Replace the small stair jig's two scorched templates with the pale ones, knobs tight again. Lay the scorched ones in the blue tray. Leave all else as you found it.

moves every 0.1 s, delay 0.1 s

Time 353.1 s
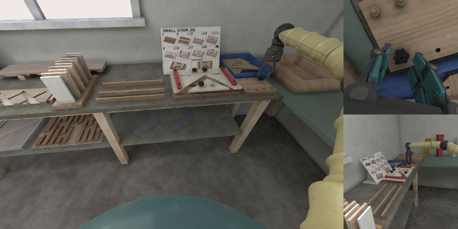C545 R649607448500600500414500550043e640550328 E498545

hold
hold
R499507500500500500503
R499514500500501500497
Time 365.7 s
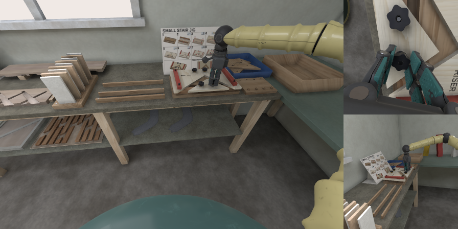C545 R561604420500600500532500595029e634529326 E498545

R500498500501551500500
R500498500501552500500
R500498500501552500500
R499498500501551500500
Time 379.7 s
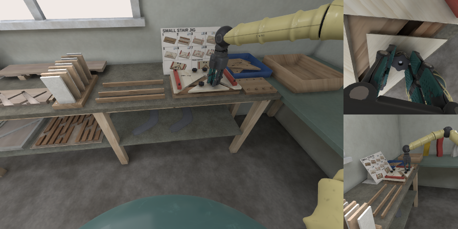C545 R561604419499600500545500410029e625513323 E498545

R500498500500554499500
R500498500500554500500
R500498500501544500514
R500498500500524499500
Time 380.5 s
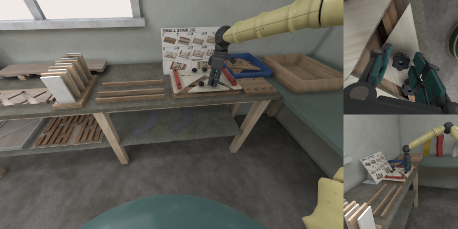C545 R561604420500600500455500411044e616503322 E498545

hold
hold
hold
R500500500500477500500
R500500500500454500500
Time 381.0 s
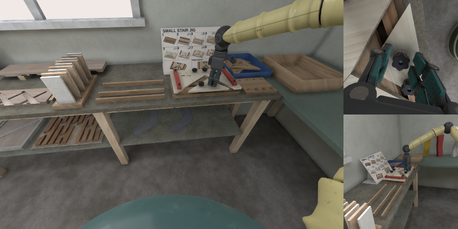C545 R561604420500600500459500409044e616503322 E498545

R501501500500445499500
R500500500500445499500
R499500499500445499500
R500500500500446500500
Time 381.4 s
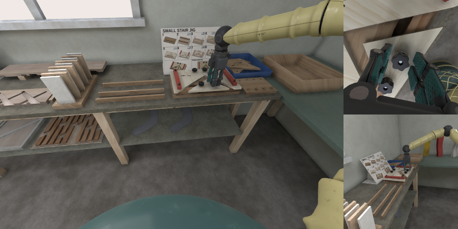C545 R561604420500600500538500408044e623510323 E498545

R500501500499447500500
R500500500499447500500
R499500499500447500500e511518503
R500499499500448500500
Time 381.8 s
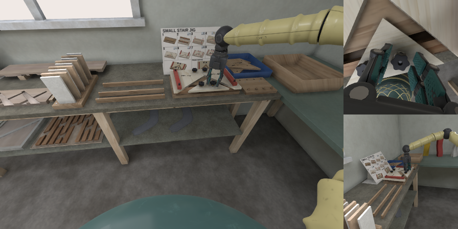C545 R561604420500600500593500464044e628518324 E498545

R500500500500448500500
R499500500500448499500
R499500500500448500500
R499500500500448500500
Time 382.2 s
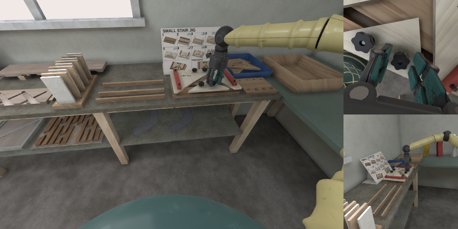C545 R561604419500600500591500541044e632524325 E498545

R500501500500448500500
R500500500500448499500
R500499499500448499500
R499500499499448500500
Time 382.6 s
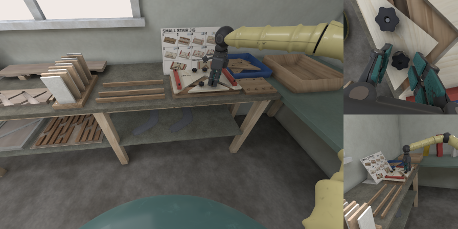C545 R561604420500600501536499593044e634529325 E498545

R499500500499447500500e504514503
R499501500500447499500
R500500500500448500500
R500499499500448500500
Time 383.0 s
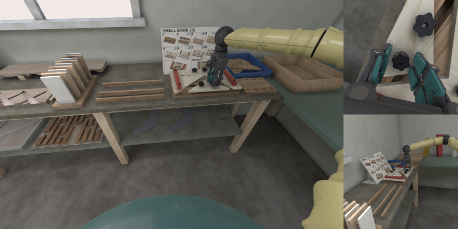C545 R561604419500600500458500591044e636534326 E498545

R500499500500448500500
R499500500500448499500
R499500500500448499500
R499500500499448500500
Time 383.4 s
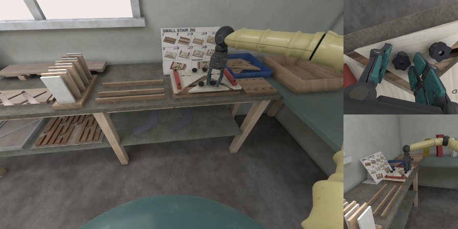C545 R561604420500600501406500535044e637538326 E498545

R500500500499451500476
R499500500500469500500
R499500499500492500500
R501499499500520499500e501500499
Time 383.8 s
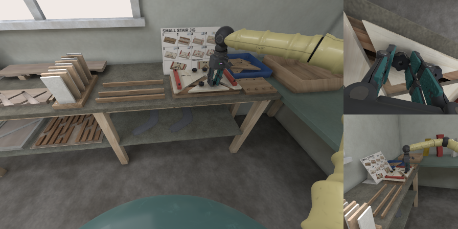C545 R561604420500600500402500479030e638540327 E498545

R501499500501541500500
R500499500500551500500
R500499500500553499500
R500499500500553500500
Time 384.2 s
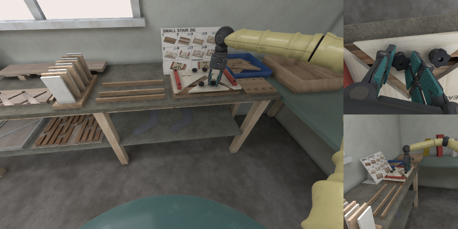C545 R561604420500600500407500538029e638539327 E498545

R501499500500552500500
R501499500500552500500
R501499500500553500500
R501499500500553500500
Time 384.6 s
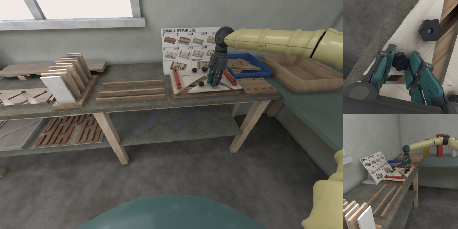C545 R561604420500600500461500592029e636535326 E498545

R501499500500552500500
R501499500500552500500
R501499500500553500500
R501499500501553500500e497491498
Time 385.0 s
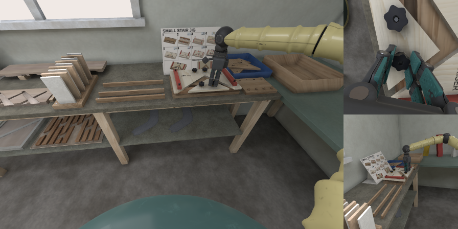C545 R561604420500600500537500593029e635531326 E498545

R501499500501552500500
R501499500500552500500
R501499500500552500500
R501498500501553500500
